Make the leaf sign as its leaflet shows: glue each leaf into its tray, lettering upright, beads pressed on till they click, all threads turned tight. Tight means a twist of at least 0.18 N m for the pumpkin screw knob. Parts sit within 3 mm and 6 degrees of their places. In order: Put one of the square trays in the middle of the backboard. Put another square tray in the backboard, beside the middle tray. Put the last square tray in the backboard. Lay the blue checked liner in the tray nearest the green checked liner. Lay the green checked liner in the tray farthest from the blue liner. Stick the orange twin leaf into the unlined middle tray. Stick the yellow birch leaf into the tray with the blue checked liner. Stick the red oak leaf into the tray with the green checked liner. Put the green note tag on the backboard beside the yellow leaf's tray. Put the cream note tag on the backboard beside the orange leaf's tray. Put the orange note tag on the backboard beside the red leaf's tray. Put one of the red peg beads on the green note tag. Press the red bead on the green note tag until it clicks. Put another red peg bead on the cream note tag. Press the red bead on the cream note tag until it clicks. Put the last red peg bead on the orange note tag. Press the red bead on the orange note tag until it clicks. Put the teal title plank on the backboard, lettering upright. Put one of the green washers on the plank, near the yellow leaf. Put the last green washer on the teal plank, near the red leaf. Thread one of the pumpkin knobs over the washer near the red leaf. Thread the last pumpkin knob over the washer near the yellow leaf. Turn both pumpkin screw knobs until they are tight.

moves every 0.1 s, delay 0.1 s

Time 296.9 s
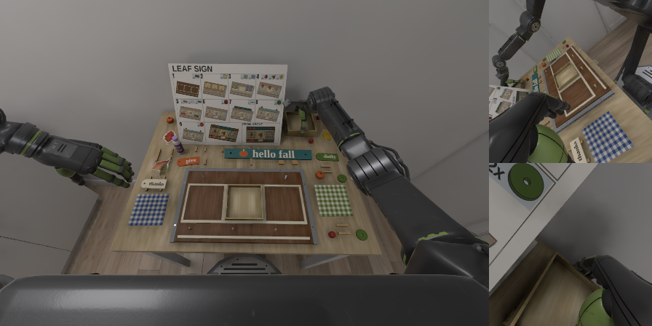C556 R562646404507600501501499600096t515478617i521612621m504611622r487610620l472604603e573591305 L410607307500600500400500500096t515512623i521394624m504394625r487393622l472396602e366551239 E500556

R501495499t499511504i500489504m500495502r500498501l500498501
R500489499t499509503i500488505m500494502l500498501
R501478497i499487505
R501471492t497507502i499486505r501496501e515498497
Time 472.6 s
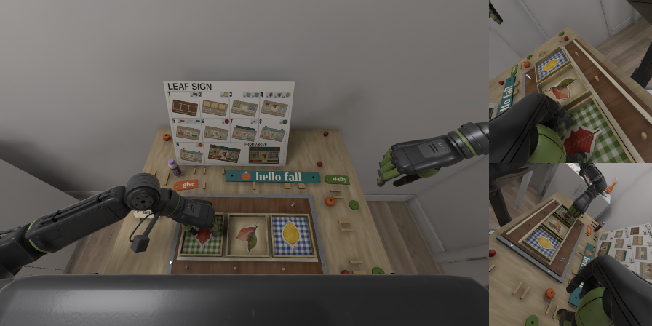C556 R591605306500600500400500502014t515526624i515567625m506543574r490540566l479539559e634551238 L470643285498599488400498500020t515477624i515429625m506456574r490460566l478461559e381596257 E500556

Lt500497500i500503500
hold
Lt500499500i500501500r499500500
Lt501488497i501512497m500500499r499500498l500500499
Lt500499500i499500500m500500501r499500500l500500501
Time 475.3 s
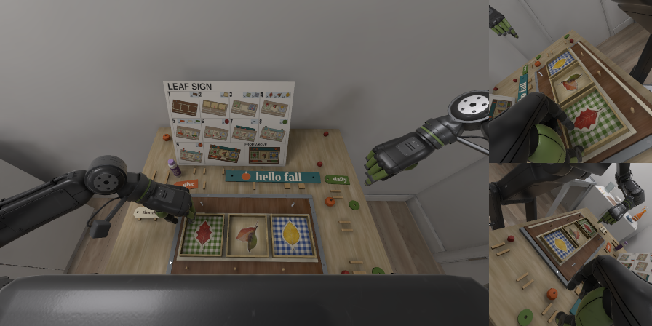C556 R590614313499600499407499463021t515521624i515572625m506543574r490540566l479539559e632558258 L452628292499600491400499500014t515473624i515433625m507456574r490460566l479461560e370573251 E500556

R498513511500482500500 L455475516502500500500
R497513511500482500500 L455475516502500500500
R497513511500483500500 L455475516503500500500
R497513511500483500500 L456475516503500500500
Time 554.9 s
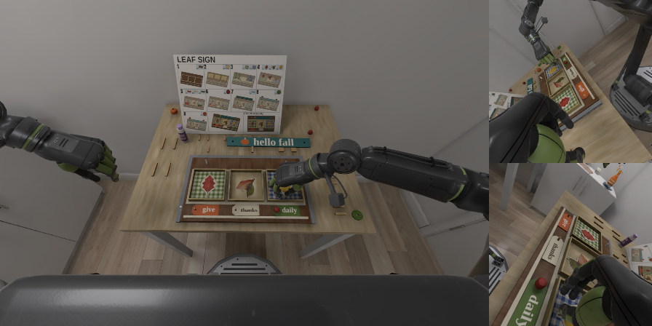C556 R534637319500600500402500520023t514528624i525566626m506565626r490540566l479539559e620575278 L411604309500600500400500500018t515477624i515430625m506457574r490460566l479461560e366552241 E500556

R525501546501516500500
R525500546500516500500t501500500i499500500
R525500546500516499500
R525500546501516499500
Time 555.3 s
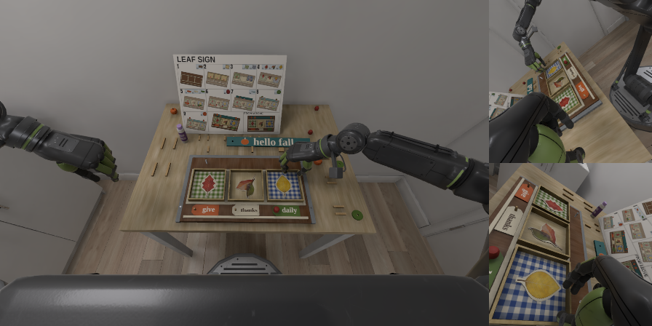C556 R545638340499600499410500543031t514524624i524570626m507570625r490541566l479540560e619574280 L411604309500600500400500500018t515477624i515430625m506457574r490460566l479461560e366552241 E500556

R525501546501516500500
R524501546501516500500
R525500546501516500500
R524500545501515500500e485500518
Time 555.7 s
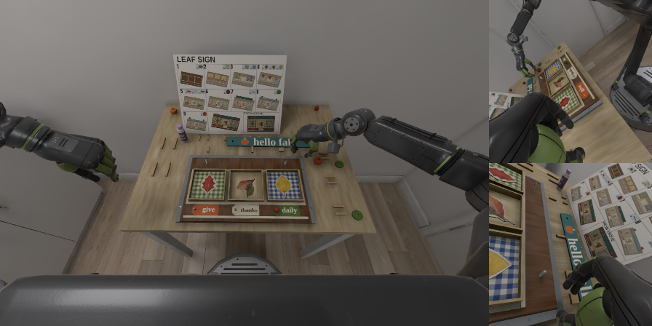C556 R556638361499600500423500564031t515524624i523569626m507570625r490541566l479540560e614576286 L411604308499600500400499500018t515477624i515430625m506457574r490460566l479461560e366552241 E500556

R524500546501516499500
R524500546501516499500
R524501545501515499500
R522501541501514499500
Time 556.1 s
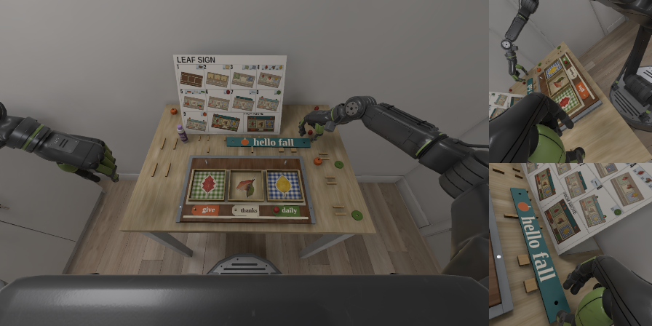C556 R567639382499600500440500580031t515524624i523569626m507570625r490541566l479540560e605577295 L411605308499600500400499500018t515477624i515430625m506457574r490460566l479461560e366552241 E500556

R515505528501510499500
R509509515501506499500
R504507506
hold
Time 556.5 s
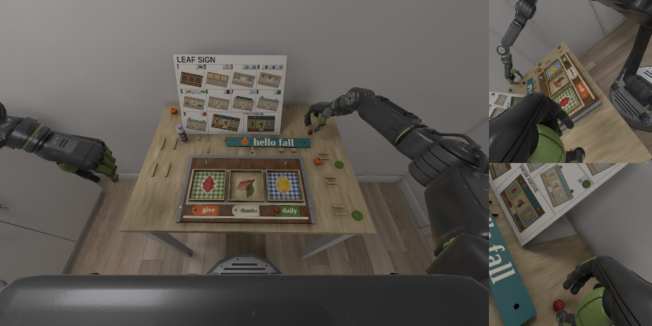C556 R573642392500600500452500587031t515524624i523569626m507570625r490541566l479540560e597578300 L411605308499600500400499500018t515477624i515430625m506457574r490460566l479461560e366552241 E500556

hold
hold
R501508499
R501517499500500501500
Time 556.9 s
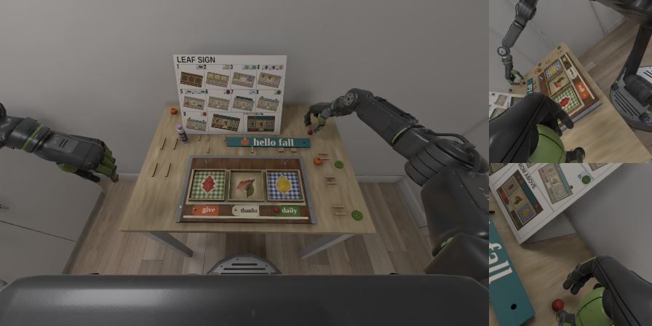C556 R573644393501600501451500587031t515524624i523569626m507570625r490541566l479540560e597579300 L411605308500600500400500500018t515477624i515430625m506457574r490460566l479461560e366552241 E500556

R500517499
R500513498
R501507498
hold
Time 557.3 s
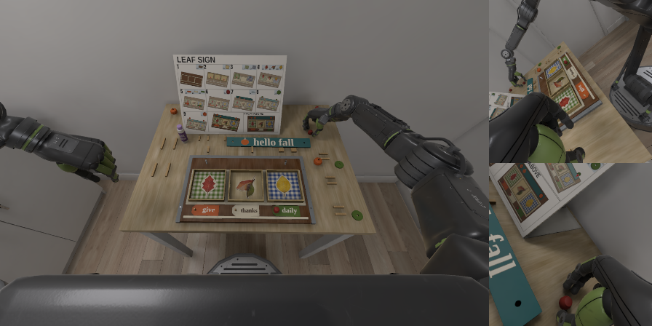C556 R573650393500600500451500587031t515524624i523569626m507570625r490541566l479540560e594582300 L411605308500600500400500500018t515477624i515430625m506457574r490460566l479461560e366552241 E500556

hold
hold
Rt500504500i500494500m500495500
hold
Rt500504500i500494499m500495500
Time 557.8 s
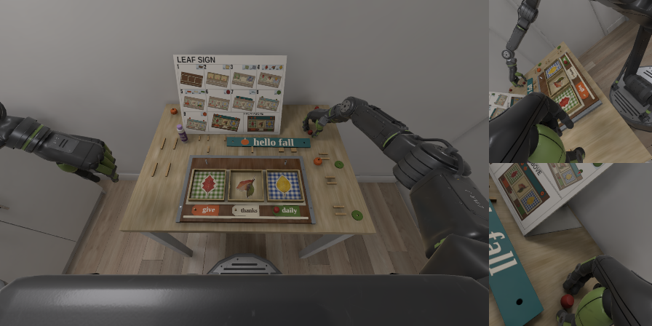C556 R573650393500600501451499587026t515526624i524567626m507567625r490541566l479540560e594582301 L411605308500600500400500500018t515477624i515430625m506457574r490460566l479461560e366552241 E500556

Rt500503500i500494499m500495500
Rt500503500i500495500m500495500
Rt500504500m500495500
Rt500504500i500496500m500495500
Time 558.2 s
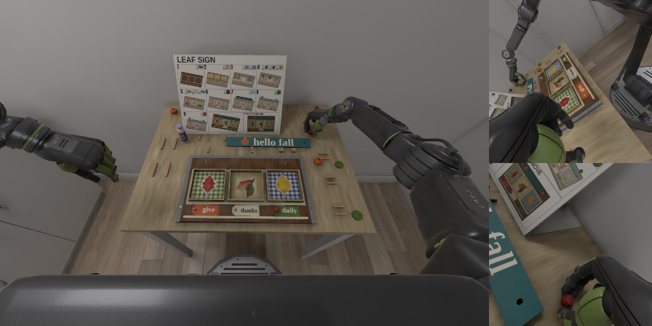C556 R573650393500600500451500587016t515529624i524560625m507561625r490541566l479540560e594582301 L411605308500600500400500500018t515477624i515430625m506457574r490460566l479461560e366552241 E500556

Rt500502500i500495500m500499500
Rt499500500i500495500
Rt500504499i500499499m500498499
Rt500509498i499499499m500495498r500500498l500500499
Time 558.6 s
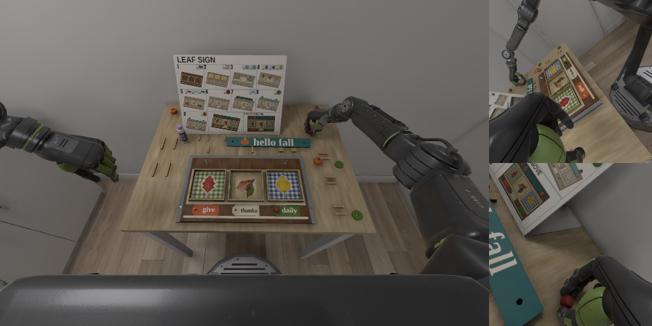C556 R573650393500600500451500587014t515529625i524556626m507559626r490541566l479540560e594582301 L411605308500600500400500500018t515477624i515430625m506457574r490460566l479461560e366552241 E500556

Rt501512497i499498499m499494498r500500497l500500497
Rt501511497i499497499r500500497l501500497
Rr500500497
R500499499t500509498i499496498m500495498r500500497l501501498
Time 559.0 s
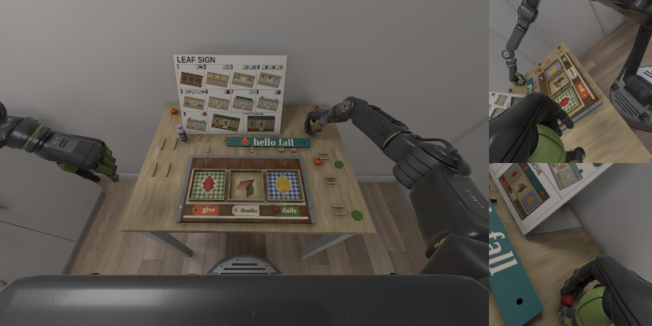C556 R573650393500600500451500587012t516531624i523557625m506558625r490540563l479540557e594582301 L411605308500600500400500500018t515477624i515430625m506457574r490460566l479461560e366552241 E500556

R500495499r500500497l500500498
R501488499
R501477499r500500497l500500498
R500470497e514483499
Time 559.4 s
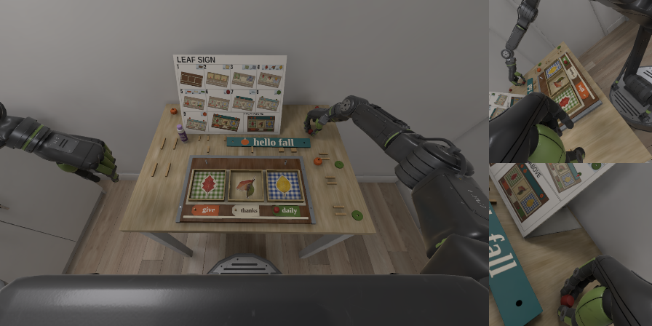C556 R573647393500600500451500587012t516531624i523557625m506558625r490540560l479540555e596580300 L411605308500600500400500500018t515477624i515430625m506457574r490460566l479461560e366552241 E500556

R493470491500497500500
R486475482500494500500r500501498l500501498
R477485473500491500500
R470495465500489500500
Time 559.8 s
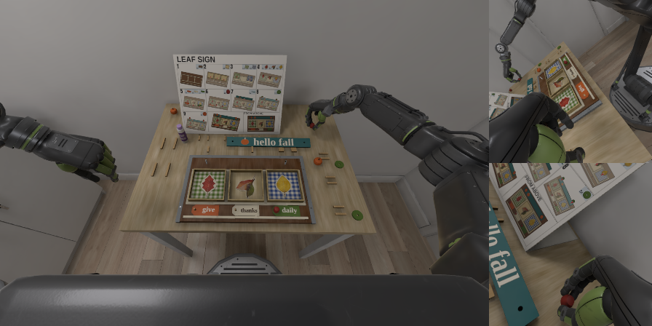C556 R568635387500600501446499584012t516531624i523557625m506558625r490541557l479541552e605574296 L411604308500600500400500500018t515477624i515430625m506457574r490460566l479461560e366551241 E500556

R467499461499487501500t499509498r499501499l500501499
R466499461499487501500
R466500460500487500500
R466500460500487500500
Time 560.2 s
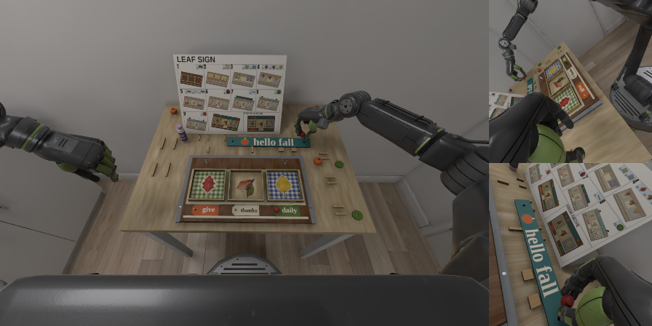C556 R553635371500600501431500573012t515531625i523557625m506558625r490542556l478542551e610575290 L411604308500600500400500500018t515477624i515430625m506457574r490460566l479461560e366552241 E500556

R466499461499486501500e504499496
R466499461499486501500e502499498
R466499461500487500500e500500500
R466499461500487500500
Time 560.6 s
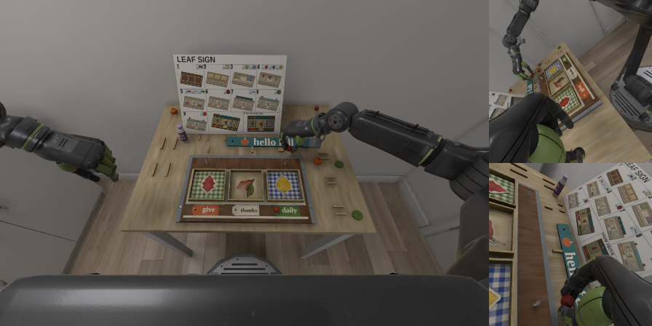C556 R538635354500600501418500557012t515531625i523557625m506558625r490542556l478542551e611575289 L411604308500600500400500500018t515477624i515430625m506457574r490460566l479461560e366552241 E500556

R466499460500487500500
R467499461499487500500
R467500460499487501500
R466500460500487501500
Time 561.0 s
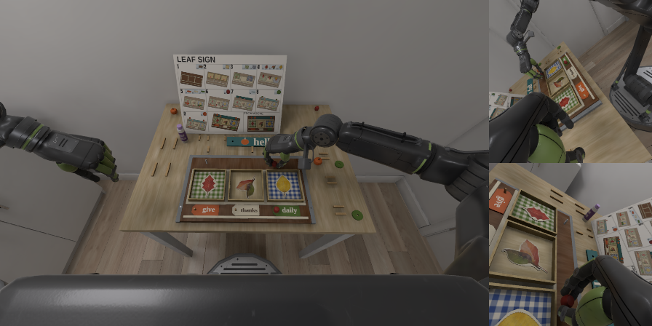C556 R523635337500600500408500539012t515531625i523557625m506558625r490542556l478542551e609577291 L411604308500600500400500500018t515477624i515430625m506457574r490460566l479461560e366552241 E500556

R466499461500487500500
R467498461500487500500
R467499460500487500500
R467500461499487500500
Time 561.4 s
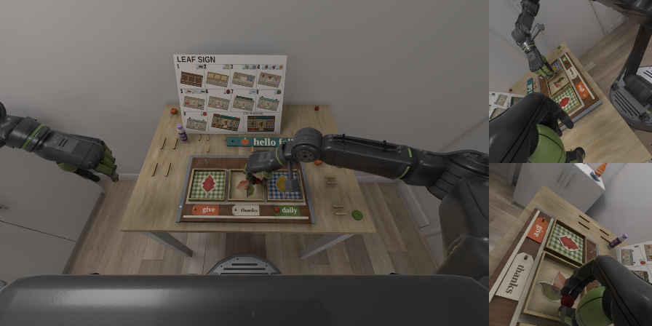C556 R507635320500600501402500520012t515531625i523557625m506558625r490542556l478542551e602581295 L411604308500600500400500500018t515477624i515430625m506457574r490460566l479461560e366552241 E500556

R469502464499488501500e476508513
R473505468500489501500
R483511479500493500500
R493516490500497500500
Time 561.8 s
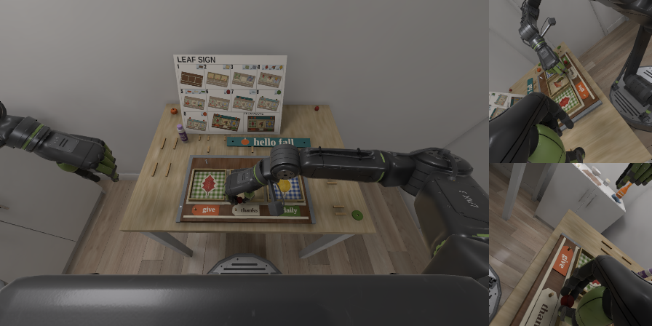C556 R494637305500600500400500503012t515531625i523557625m506558625r490542556l478542551e593585300 L411605309500600500400500500018t515477624i515430625m506457574r490460566l479461560e367552241 E500556

R499510496
hold
hold
hold
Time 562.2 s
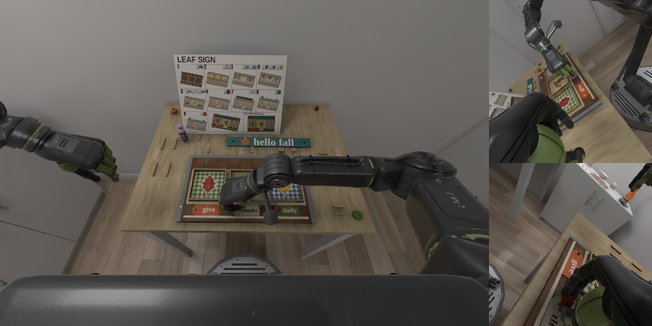C556 R493641304500600500400500501012t515531625i523557625m506558625r490542556l478542551e592587299 L411605309500600500400500500018t515477624i515430625m506457574r490460566l479461560e366552241 E500556

R500502500
R500505500
R501505500
R501504499i500497499r500501499
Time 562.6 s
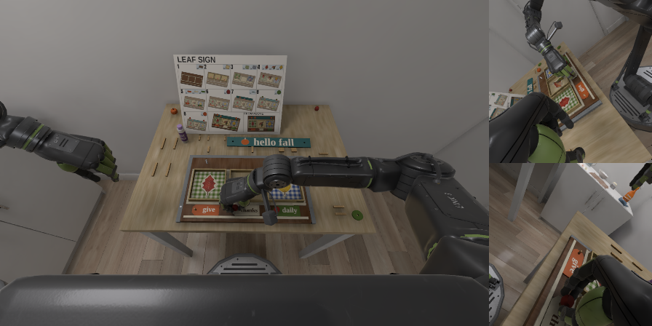C556 R493643304500600500400500502012t515531625i523557625m506558625r490542556l478542551e592588299 L411605309500600500400500500018t515477624i515430625m506457574r490460566l479461560e367552241 E500556

hold
R501500499501500500500
hold
hold
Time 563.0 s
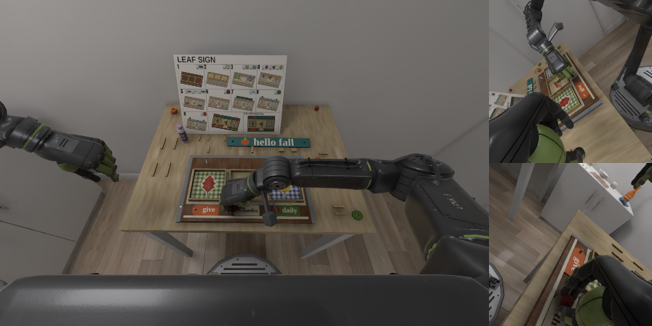C556 R493644304500600501400500502012t515531625i524557625m506558625r490543556l478542551e592588298 L411605309500600500400500500018t515477624i515430625m506457574r490460566l479461560e367552241 E500556

R500501499
R500503499
R501502499
hold
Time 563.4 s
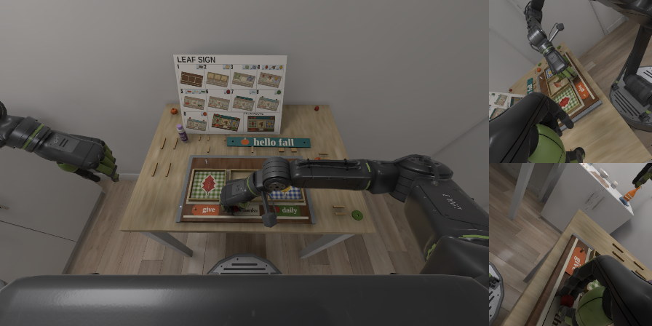C556 R493645304500600501400500502012t515531625i524557625m506558625r490543556l478542551e592589298 L411605309500600500400500500018t515477624i515430625m506457574r490460566l479461560e366552241 E500556

Rt500507498i499499500m500496499r500500501
Rr500500502l501499501
Rt500505499m500497499r500500501
Rt500502499i500499499m500499499r500500499l500501500
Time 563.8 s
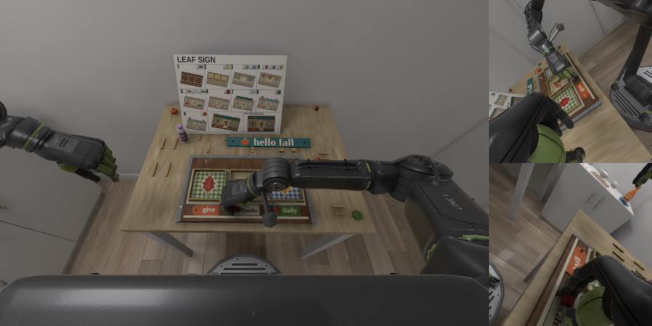C556 R493645304500600501400500502012t515531625i523557625m506558626r490542557l479541552e592589298 L411605309500600500400500500018t515477624i515430625m506457574r490460566l479461560e367552241 E500556

Rt500499500i501500499m500501499l500501499
Rt500497500i501503500m500503500
Rt500495500i500505500m500505500
Rt500494500i500509501m500509500r500498503l501498503
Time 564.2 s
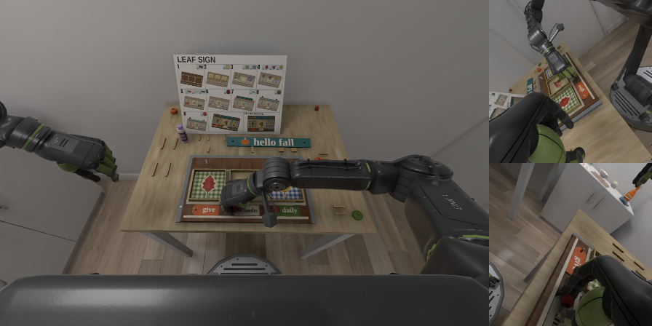C556 R493645304500600501400500502019t515527625i524560625m506562626r490542556l478542551e592589298 L411605309500600500400500500018t515477624i515430625m506457574r490460566l479461560e367552241 E500556

Rt500498500m500507500r500498506l501497504
Rm500503500r500499505l500499504
Rl500499503
Rr500500502
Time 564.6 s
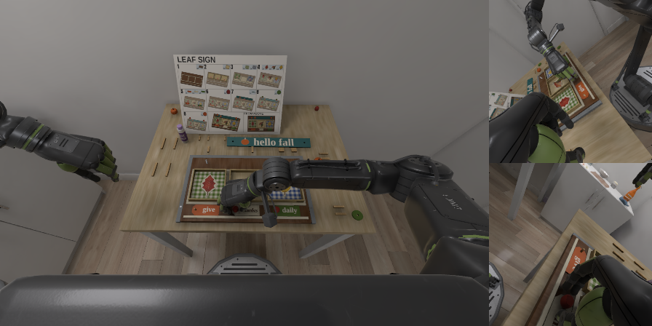C556 R493645304500600501400500502027t515525625i524567626m506568625r490541562l478539556e592589298 L411605309500600500400500500018t515477624i515430625m506457574r490460566l479461560e367552241 E500556

Rr500500502l500500502
Rr500500502l500500502
Rr500500502
R501494500r500500502l501500502
R501489500r500500502
R501488499
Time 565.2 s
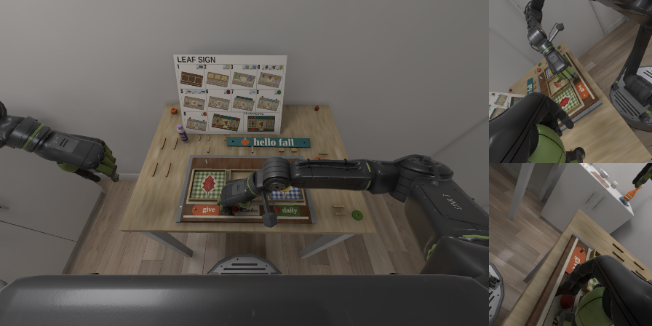C556 R493643304500600501400500502027t515525625i524567626m506568625r490540565l479539559e592588299 L411605309500600500400500500018t515477624i515430625m506457574r490460566l479461560e367552241 E500556

R501489499
R501493499
R501497499
hold
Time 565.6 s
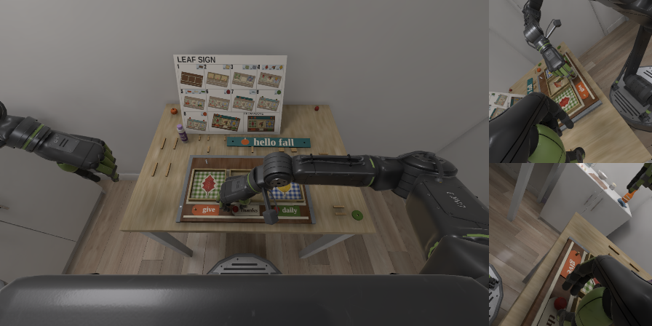C556 R493640304500600501400500502027t515525625i524567626m506568625r490540566l479539559e592587299 L411605309500600500400500500018t515477624i515430625m506457574r490460566l479461560e367552241 E500556

hold
Rt500506500i499494500m500495500
hold
Rt500506500i500494500m500494500
Rt500505500i500494500m500494500
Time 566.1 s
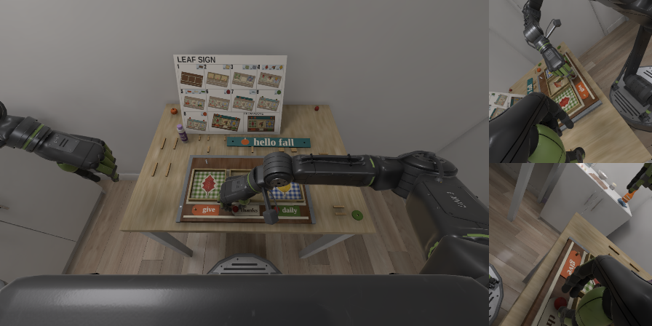C556 R493640304500600501400500502016t515531625i524561626m506562626r490540566l479539559e592587299 L411605309500600500400500500018t515477624i515430625m506457574r490460566l479461560e367552241 E500556

Rt500505500i500494500m500494500
Rt500505500i500493500m500494500
Rt500506500i500493500m500494500
Rt500506500m500494500
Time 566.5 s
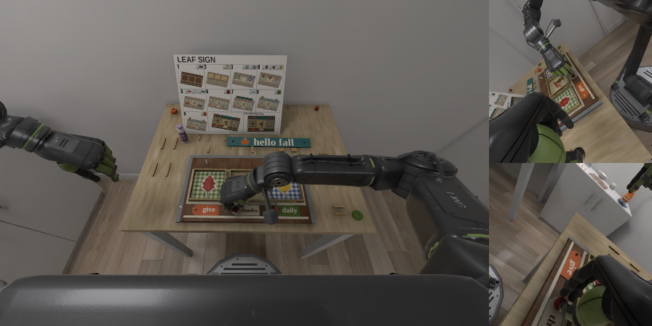C556 R493640304500600501400500502000t515538625i524553626m506554626r490540566l479539559e592587299 L411605309500600500400500500018t515477624i515430625m506457574r490460566l479461560e367552241 E500556

R501500499t500506500
R501503499t500504499i499497499m500497499
R501505499t501506497i499496498m500497498r500500499l500500499
R501506499t501509497i499495498m500496498r500500498l500500498
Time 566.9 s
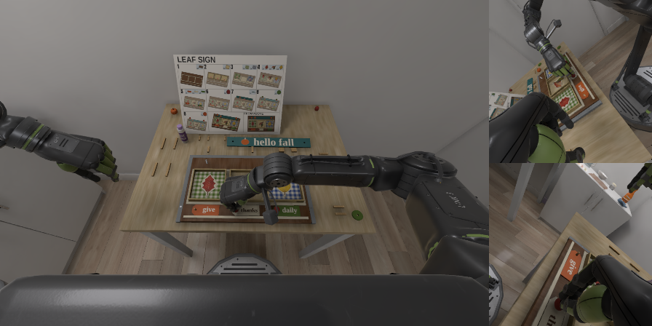C556 R493641304500600501400500502000t515541625i523550625m506551625r490540566l479539559e592587299 L411605309500600500400500500018t515477624i515430625m506457574r490460566l479461560e367552241 E500556

R501507499t501513495i498492497m499494497r500500497l500500497
R502508499t501509497i499495498m500497499r500500497
R502510499r500500497l500501498
R501511499m500498500r500501498l500501498
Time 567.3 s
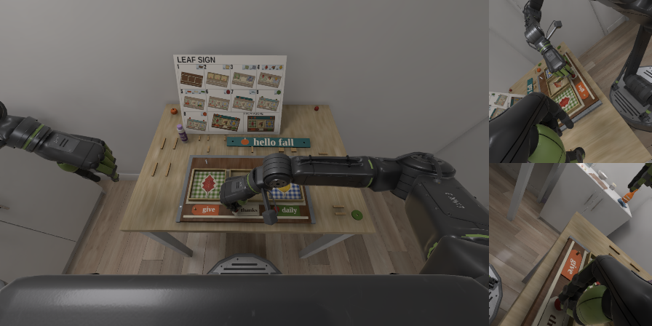C556 R493641305499600501400499501000t515540625i524548625m506549624r490540562l479540556e592588299 L411605309499600500400499500018t515477624i515430625m506457574r490460566l479461560e366552242 E500556

R501512498
R502512498499500499500
R502508499
R502500499
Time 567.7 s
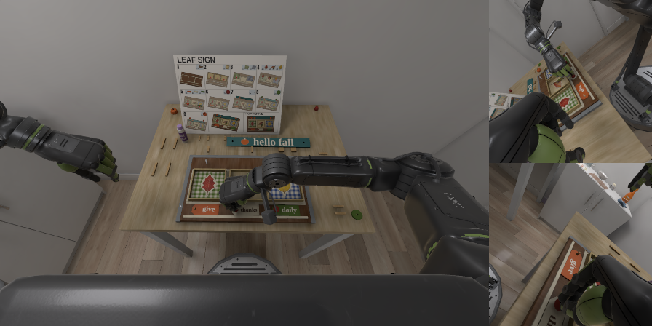C556 R492641305500600501400500501000t515539625i524547624m506548623r490541561l478540555e591587300 L411605309500600500400500500018t515477624i515430625m506457574r490460566l479461560e366552242 E500556

R502493499
R502487499i499498499
R502486498t501509497i499498499m500497498r500500499
R501492498t501510497l500500499
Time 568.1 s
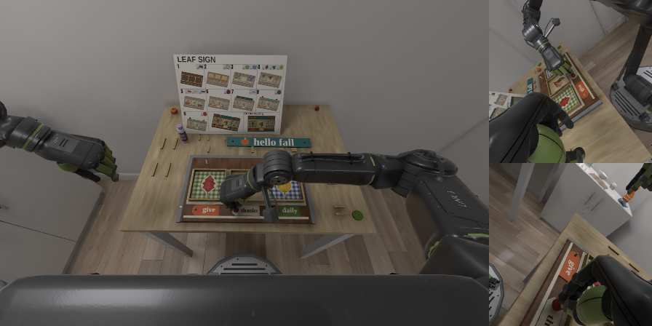C556 R493637304500600500400500501000t515541624i524549625m506549625r490541560l478540555e592586300 L411605308500600500400500500018t515477624i515430625m506457574r490460566l479461560e367552241 E500556

Rt501511497i498496499m500496498r500501498
Rt501512496i498495498m499495498l500501498
Rr499501498
Rt501510496i499496498m499496498
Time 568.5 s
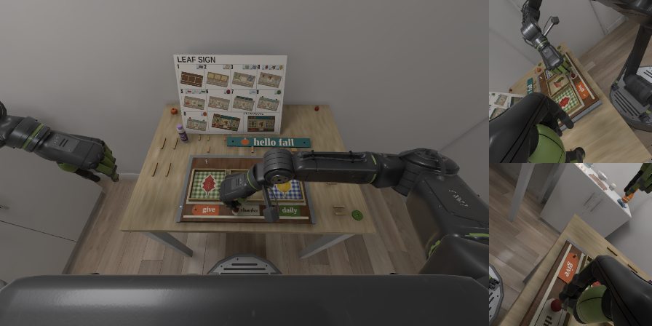C556 R493637304500600500400500502000t515543624i523549625m506549625r490542558l478541553e592585300 L411605309500600500400500500018t515477624i515430625m506457574r490460566l479461560e367552241 E500556

Rt501508497m500497498r500501498l500501498
Rt501503499i500499499m500499499r500500499l501500499
Rr500499501l501499501
R501499500r500499502l500499501
R506499506500504500500t500500499i500501500m500502500l500500501
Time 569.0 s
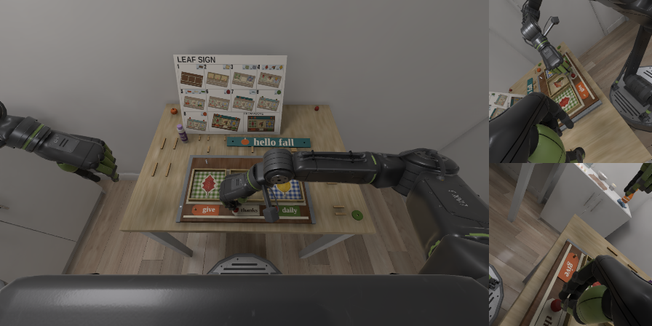C556 R493637304500600500400500501000t515542624i524551625m506550625r490542558l478541552e592585300 L411605309500600500400500500018t515477624i515430625m506457574r490460566l479461560e367552241 E500556

R513499515500509500500t500491500i501510501m501511501r500499504l500499502
R519500522500514500500t500483500i500515500m500514500l501498506
R522500527500517501500t500484500i500515500m500516500l500499504
R523500529500518501500t500490500i499511500r500500502l500500502
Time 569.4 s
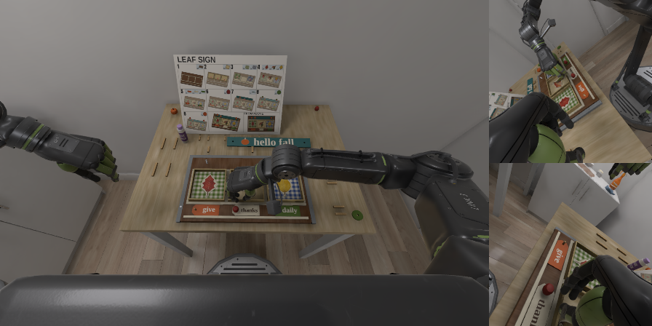C556 R500637314500600500402500521021t515528624i524564625m506565625r490541562l478539557e598585296 L411605309500600500400500500018t515477624i515430625m506457574r490460566l479461560e367552241 E500556

R523500529500518500500r500500502l500500502e513495493
R523500529500518500500r500500502
R523500529501518500500r500500502
R523500529501518500500r500500502l501500501
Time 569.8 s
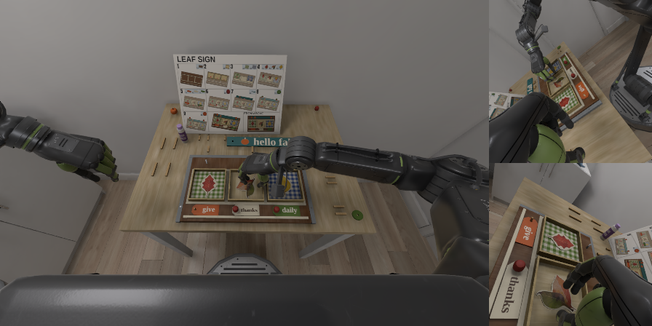C556 R510637327500600500412500547031t515524624i524570625m506570625r490541565l478539559e604583293 L411604309500600500400500500018t515477624i515430625m506457574r490460566l479461560e366552241 E500556

R524500530500518500500
R523500529500518500500
R523500529500518499500
R523500529500518499500
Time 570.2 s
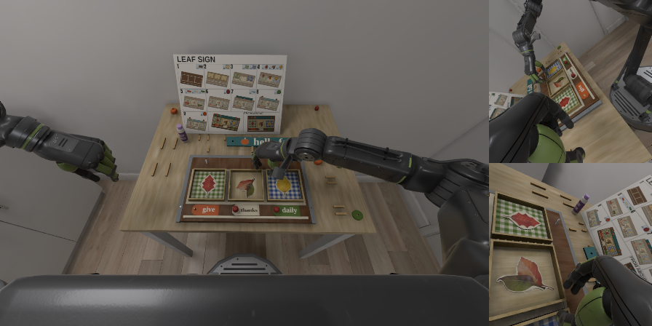C556 R520637340500600500428500570031t515524624i524570625m506570625r490541566l479539560e606583290 L411604309500600500400500500018t515477624i515430625m506457574r490460566l479461560e366552241 E500556

R523500529501518500500
R524500529501518500500
R524500529500518500500
R523500529500518500500
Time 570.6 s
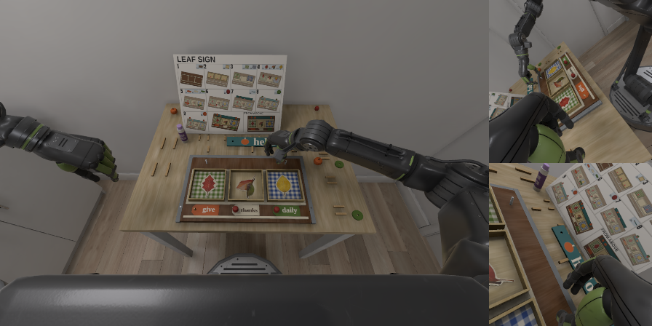C556 R530638354500600500450500587031t515524624i524570625m506570625r490541566l479539560e606584290 L411604308500600500400500500018t515477624i515430625m506457574r490460566l479461560e366552241 E500556

R523500529501518500500e495499505
R523500529501518500500e495498506
R523500529500518500500
R523500529500518500500
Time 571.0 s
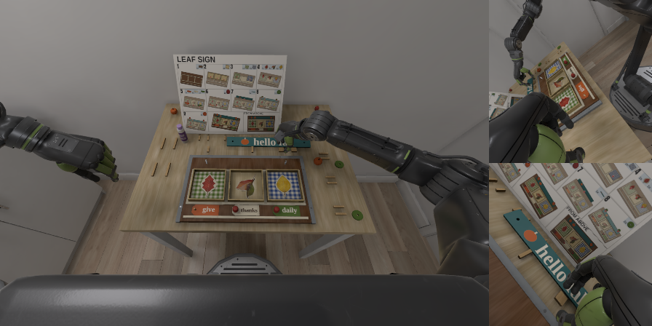C556 R540638367500600500476500597031t515524624i524570625m506570625r490541566l479539560e604583292 L411604308500600500400500500018t515477624i515430625m506457574r490460566l479461560e366552241 E500556

R523499529501518500500
R524499529501518500500
R523500529501518500500
R523500528500518499500
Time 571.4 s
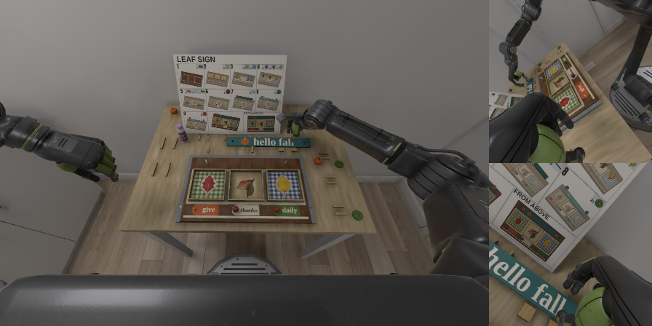C556 R550638380499600500504500600031t515524624i524570625m506570625r490541566l479539560e599584296 L411604308500600500400500500018t515477624i515430625m506457574r490460566l479461560e366552241 E500556

R523500529500518499500
R523500529501518500500
R524499529501518500500
R524500529500518500500
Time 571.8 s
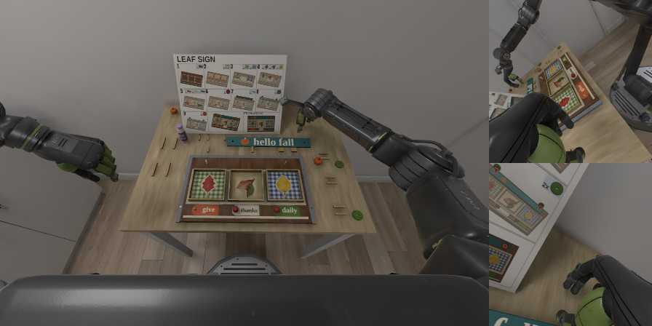C556 R561639393499600500531500595031t515524624i524570625m506570625r490541566l479539560e590583302 L411604308499600500400499500018t515477624i515430625m506457574r490460566l479461560e366552241 E500556

R523500529501518500500
R517504522501514499500
R511508513501509499500
R506507506
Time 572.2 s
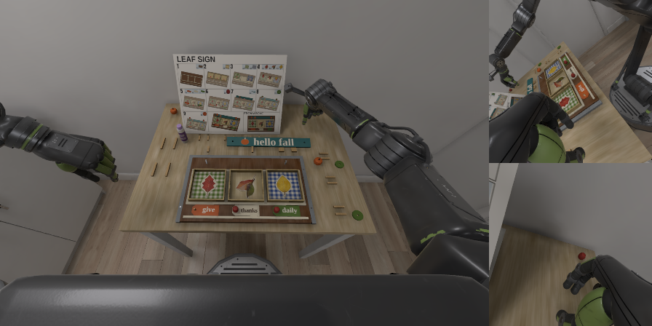C556 R568641403499600500551500586031t515524624i524570625m506570625r490541566l479539560e578581308 L411604308500600500400500500018t515477624i515430625m506457574r490460566l479461560e366551241 E500556

R503502501
R501499499500500500500
hold
hold
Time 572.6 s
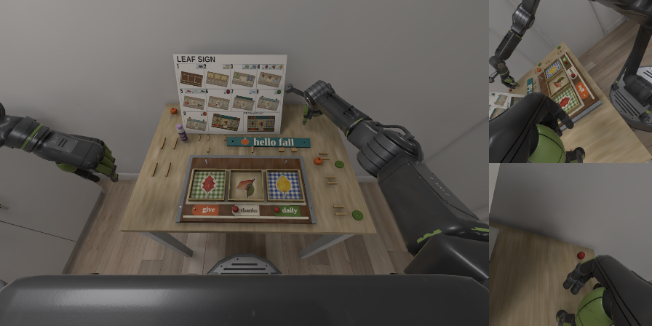C556 R568642404499600500551500586031t515524624i524570625m506570625r490541566l479539560e576581309 L411604308500600500400500500018t515477624i515430625m506457574r490460566l479461560e366551241 E500556

R501499499
B504497500
B512492500
B515490500
B510493500
